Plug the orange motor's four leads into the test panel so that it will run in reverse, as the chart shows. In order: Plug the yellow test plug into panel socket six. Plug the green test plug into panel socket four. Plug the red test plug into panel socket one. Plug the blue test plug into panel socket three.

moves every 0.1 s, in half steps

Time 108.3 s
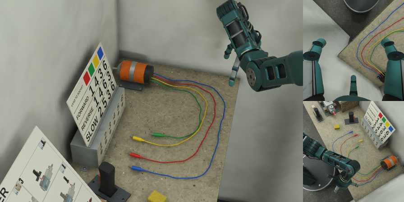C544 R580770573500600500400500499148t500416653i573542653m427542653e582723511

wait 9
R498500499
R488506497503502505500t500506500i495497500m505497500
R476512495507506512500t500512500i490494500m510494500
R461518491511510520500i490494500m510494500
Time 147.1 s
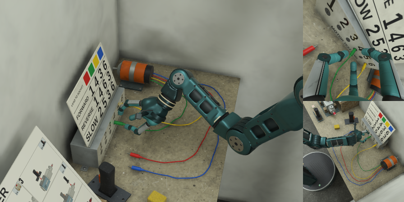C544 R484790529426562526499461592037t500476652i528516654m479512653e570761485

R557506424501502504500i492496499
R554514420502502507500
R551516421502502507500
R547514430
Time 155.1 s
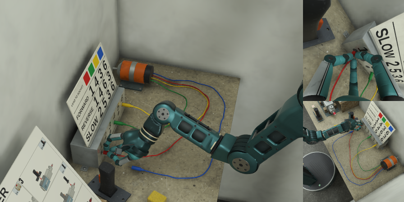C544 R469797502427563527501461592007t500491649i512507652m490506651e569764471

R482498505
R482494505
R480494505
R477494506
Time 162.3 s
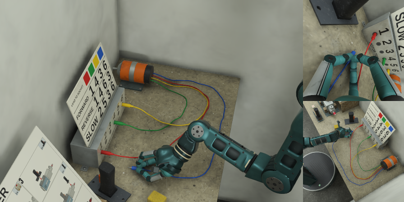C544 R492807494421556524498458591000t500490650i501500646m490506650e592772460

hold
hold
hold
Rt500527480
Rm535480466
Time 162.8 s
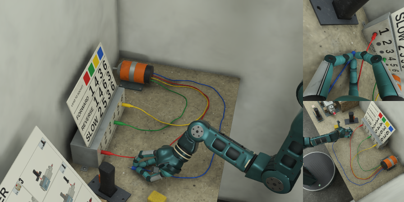C544 R492807494421556524498458591007t500491650i512507652m490506650e592772460

hold
hold
R501492498
R501470498
R498436501
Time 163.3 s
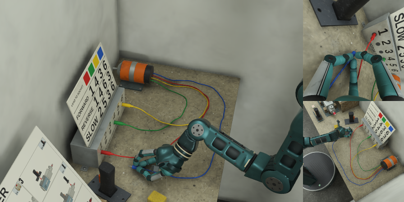C544 R492804494422557524497459591007t500491649i512507652m490506651e592772460

R496414507
R490412526498502499500
R480424550499504498500
R469452572500506494500
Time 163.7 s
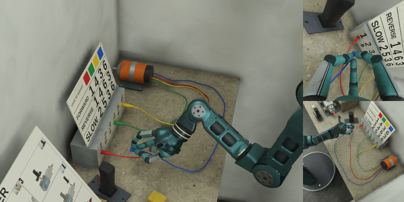C544 R490787499422558525498459591007t500491649i512507652m490506650e585770466

R463480587498506493500
R461502593498508493500
R463516587498508493500
R471538558
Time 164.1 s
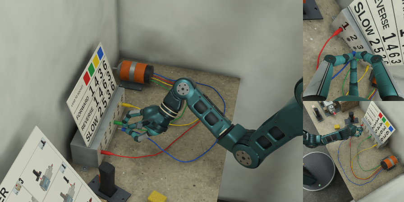C544 R483786518427563527501461592007t500491649i512507652m490506651e573764478

R479556531501502498500
R487556511
R491538502
R496520499
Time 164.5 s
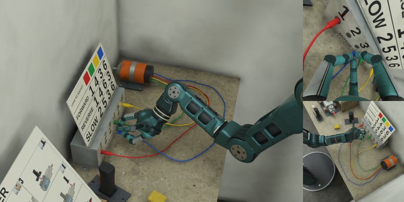C544 R479796523428563528501461592007t500491649i512507652m490506651e571763480

hold
hold
R500500500
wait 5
R496498501500498500500
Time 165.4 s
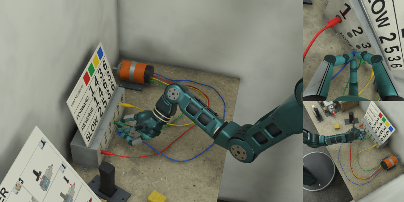C544 R479797523428563528501461592007t500491649i512507652m490506651e570763480

R491496502499496502500
R489498503
R491500504
R489498503
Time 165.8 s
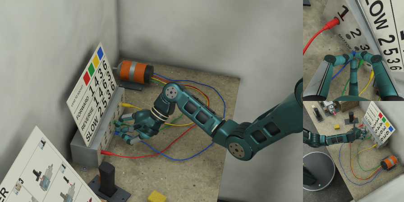C544 R477797523427563527500461592007t500491649i512507652m490506651e569762481

R489498503
R489498503
R489498503
R487496503
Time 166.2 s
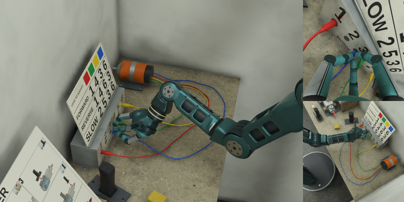C544 R475797524427563527500461592007t500491649i512507652m490506651e567761482

R484496504
R484496504
R482494505
R480494505
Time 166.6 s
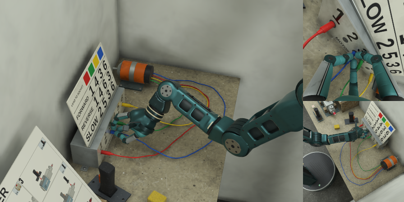C544 R473797524428564526500462592007t500491649i512507652m490506651e566760483

R479492507
R479490507
R476488506
R471486506
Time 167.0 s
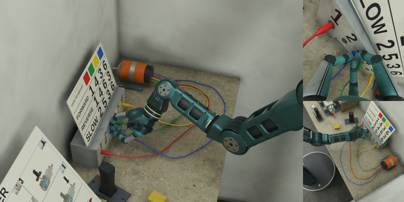C544 R473797524428565526499462593007t500491649i512507652m490506651e564759484

R468486510
R496504501500500500500i502501501
Ri503502502
Ri505503503
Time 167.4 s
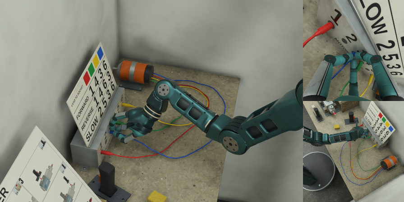C544 R472797524429565526499462593006t500491649i511506652m490506651e564759484

Ri506504504
hold
hold
Rt500516490i501500500m522487484
Rt500502499m502499499
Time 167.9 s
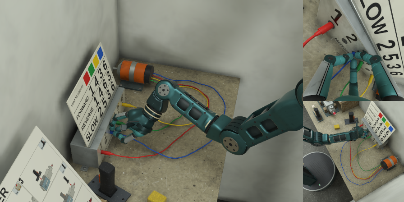C544 R472797524429565526499462593006t500491649i511506653m490506651e564759484

Rt500499500m499500500
Rt500498500i502501500m498501500
Rt500497500i503502500m498501500
Rt500496500i505503500m497502500
Rt500488502i513508501m491505501
Rt500479502i521512501m484509501
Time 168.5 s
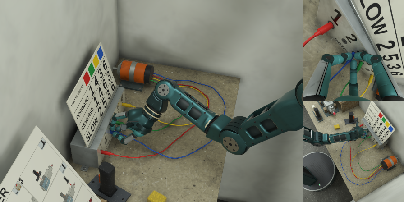C544 R472797524429565526499462593012t500485650i511506650m486508651e564759484

Rt500477502i528516501m480511501
Rt500482501i534519500m484509501
Rt500491501i535520501
Ri535520501m493504501
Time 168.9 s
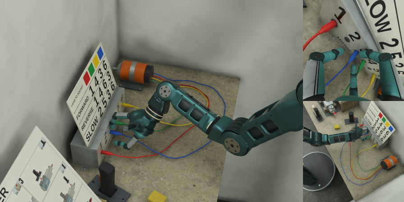C544 R474798524429565526499463593051t500462652i523513648m469518652e565759483

Ri533519502m494503501
Ri531518502m495503501
Ri532518503
Ri533519503m496502500
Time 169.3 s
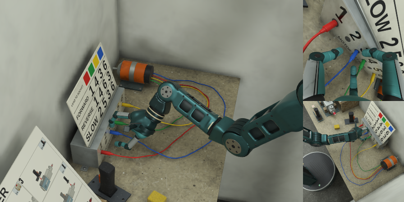C544 R475798523428565526499463593059t500461652i529517647m465520653e566760483

R486484506i534520503
R495468505i535520503
R513450499502500501500i535520503m498501500
R538434492503500505500i534520502
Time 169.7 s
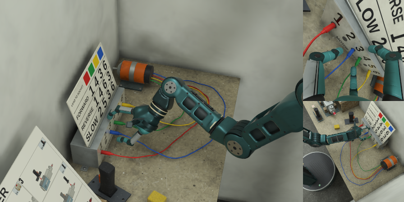C544 R477790523427563526500461592080t500461652i554531653m463522653e567761482

R564436485504498507500i511507501m502499500
R587444479505498512500i481489501m503498500
R592450476504498514500i474485501
R585458478504498514500i479488500
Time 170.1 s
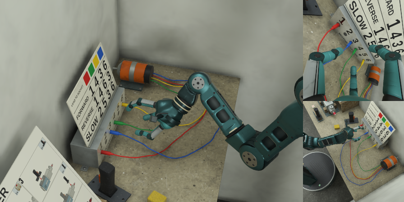C544 R494779519422556527502459591069t500461652i542524653m465520653e579767476

R569466482505498512500i489493499
R551474487504500509500
R531484492502500507500
R514494496
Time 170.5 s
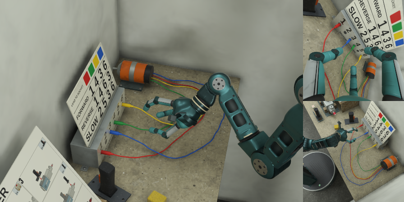C544 R504774516418550528504457590063t500461652i535520653m465520653e587770471

R504498499
hold
hold
hold
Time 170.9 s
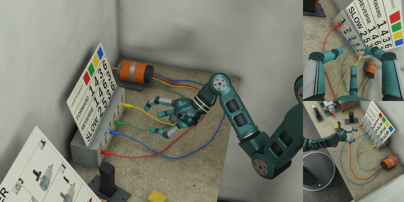C544 R504774516418550528504457590063t500461652i535520653m465520653e587770471

hold
hold
hold
hold
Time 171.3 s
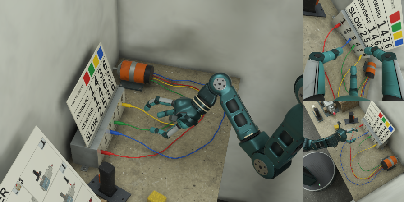C544 R504774516418550528504457590063t500461652i535520653m465520653e587770471

done
